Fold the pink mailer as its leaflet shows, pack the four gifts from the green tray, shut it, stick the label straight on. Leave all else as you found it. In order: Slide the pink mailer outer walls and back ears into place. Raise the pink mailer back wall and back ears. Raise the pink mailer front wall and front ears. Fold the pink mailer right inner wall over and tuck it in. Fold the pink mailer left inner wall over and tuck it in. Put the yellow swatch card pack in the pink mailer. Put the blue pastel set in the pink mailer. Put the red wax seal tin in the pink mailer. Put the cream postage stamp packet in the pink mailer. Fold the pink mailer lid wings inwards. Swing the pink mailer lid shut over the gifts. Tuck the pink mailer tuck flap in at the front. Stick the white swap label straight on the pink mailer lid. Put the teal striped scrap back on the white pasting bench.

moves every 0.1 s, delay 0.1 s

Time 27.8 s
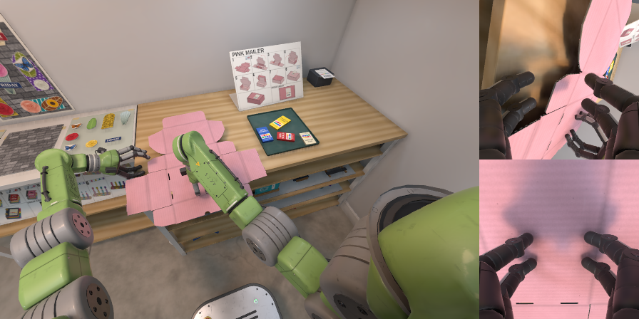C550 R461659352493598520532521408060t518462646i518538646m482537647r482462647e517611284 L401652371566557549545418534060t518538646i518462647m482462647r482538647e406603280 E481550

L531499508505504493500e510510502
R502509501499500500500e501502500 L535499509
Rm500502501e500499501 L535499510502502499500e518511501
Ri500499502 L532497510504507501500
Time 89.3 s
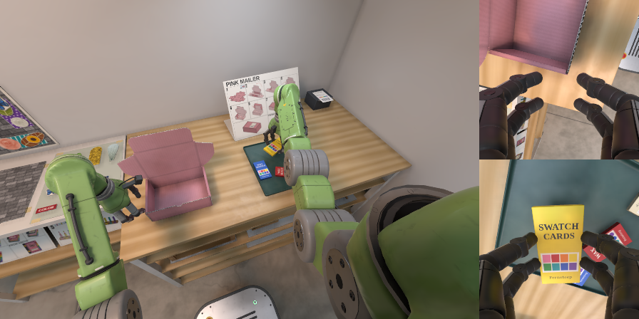C551 R540657400500600501566501424050t518467646i518534646m482534646r482468646e541600322 L412646320504598520548515414041t518528646i518472647m482472646r482528647e439618244 E481550

R456493474499507500500
R453496473499508500500
R451497472499508500500
R450497471499509500500
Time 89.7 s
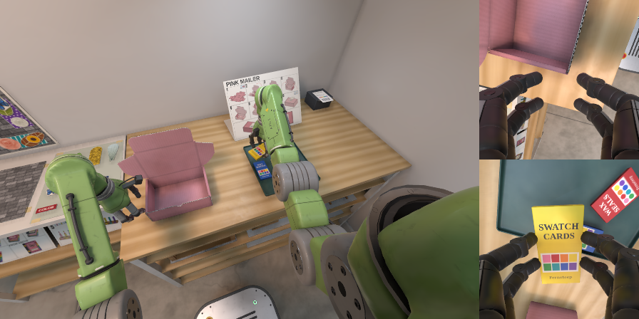C551 R522654389500600501558501419050t518467646i518534646m482534646r482468646e533604313 L412646320504598520548515414041t518528646i518472647m482472646r482528647e439618244 E481550

R449498470499509500500
R449498469499509500500
R450498468499509501500
R449498467500509501500
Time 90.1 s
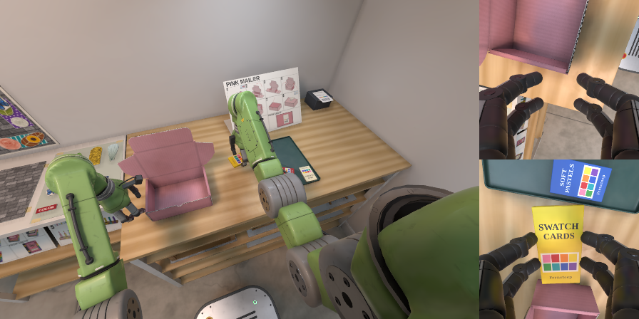C551 R500653377501600500546500411050t518467646i518534646m482534646r482468646e524608306 L413646320504598520548515414041t518528646i518472647m482472646r482528647e439618244 E481550

R448498466500509500500e479502486
R447498468499508500500e478499489
R447498471499507501500e476498492
R447498475499505501500e474498495
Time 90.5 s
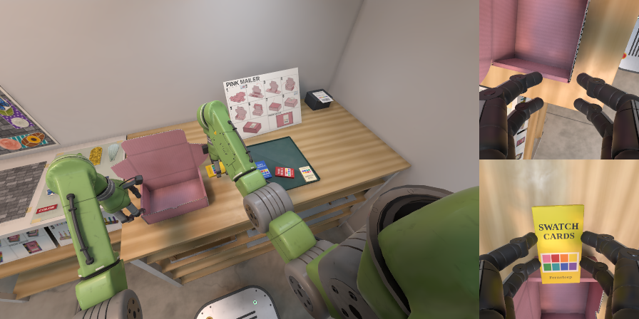C551 R480653365500600501536500407050t518467646i518534646m482534646r482468646e515609299 L413647320504598520548515414041t518528646i518472647m482472646r482528647e439618244 E481550

R447497478500503501500
R448499480
R450502481
R457511484
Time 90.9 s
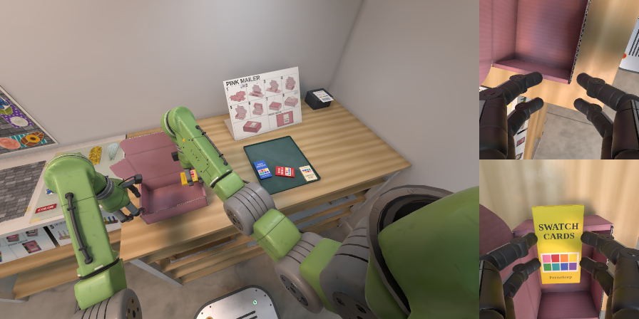C551 R454651354500600500529500404050t518467646i518534646m482534646r482468646e504607298 L413646320504598520548515414041t518528646i518472647m482472646r482528647e439618244 E481550

R469524489
R482534493500500501500
R493539498
R500538501
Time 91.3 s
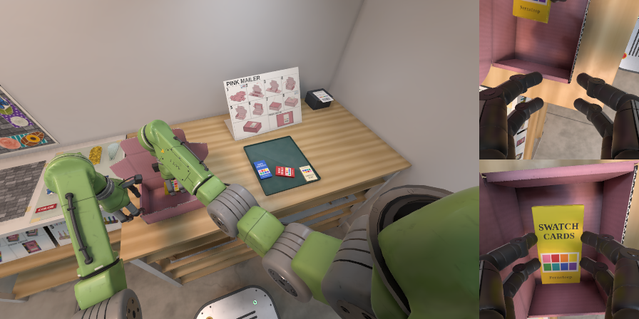C550 R439661349501600499529499404050t518467646i518534646m482534646r482468646e496609298 L413646320504598520548516414041t518528646i518472647m482472646r482528647e440618244 E481550

R503535501
R503525500
R503511500
hold
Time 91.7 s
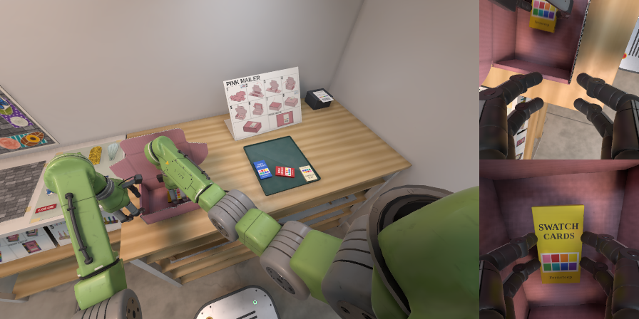C551 R439675349501600499529499404050t518467646i518534646m482534646r482468646e496615297 L413646320504598520548515414041t518528646i518472647m482472646r482528647e439618244 E481550

hold
hold
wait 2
R502499500
hold
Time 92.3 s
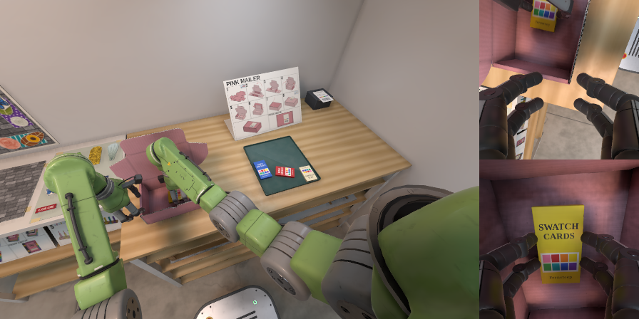C551 R439676349500600500529500404050t518467646i518534646m482534646r482468646e496616297 L413646320504598520548515414041t518528646i518472647m482472646r482528647e439618244 E481550

R502499500
hold
hold
R501501499t500510498i500483497m500484497r500515497
R501503499t500504499i500494499m500495499r500505499
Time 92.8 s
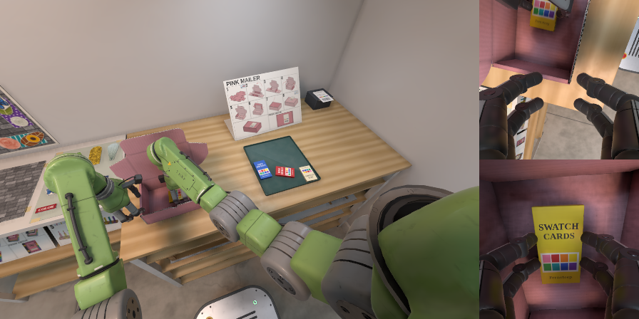C551 R439676349500600500529500404050t518467646i518534646m482534646r482468646e496616297 L413646320504598520548515414041t518528646i518472647m482472646r482528647e439618244 E481550

Rt500499500i500501500m500501500r500499500
Rt500499500i500501500m500501500r500499500
R501498499t500498500i500502500m500502500r500499500
R502495499t500498500i500502500m500502500r500498500
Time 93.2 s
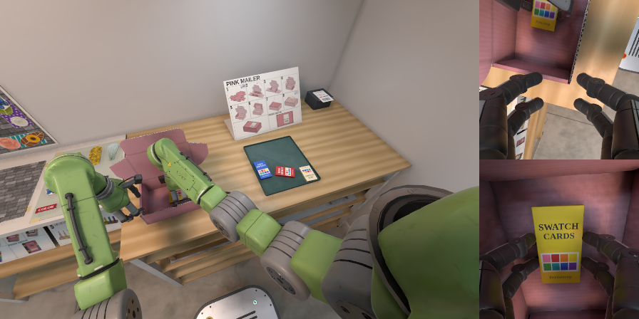C551 R439677349500600500529500404054t518465646i518536647m482536647r482466646e496616297 L413646320504598520548515414041t518528646i518472647m482472646r482528647e439618244 E481550

R502485499t500495500i500505500m500505500r500494500
R503473499t500490500i500510500m500510500r500489500
R505465500t500485500i500515500m500515500r500485500
R508464501t500483500i500517500m500517500r500483500
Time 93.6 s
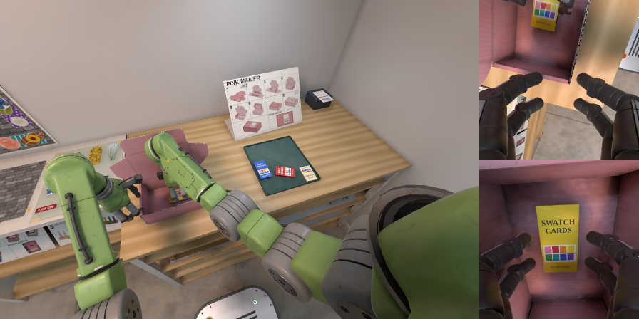C551 R440669349500600500529500404070t518457647i518543647m482543647r482458647e497614297 L413646320504598520548515414041t518528646i518472647m482472646r482528647e439618244 E481550

R513464503t500482500i500518500m500518500r500482500
R519465505t500482500i500518500m500518500r500482500
R528473508i500516499m500516499r500481499
R537482511t500493500m500509499r500484498
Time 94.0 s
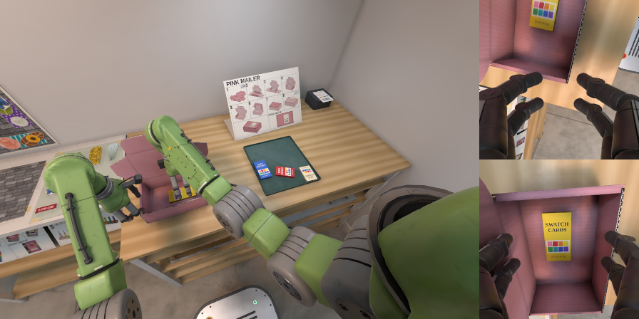C550 R446654351499600500529501404116t518433647i518566647m482567647r482436647e499610298 L413646320505598520548515414041t518528646i518472647m482472646r482528647e439618244 E481550

R543491512t500494500i500504500r500489498
R546497512t500496500r500494498
R547501512t500499500r500498500
R547501513r500503501
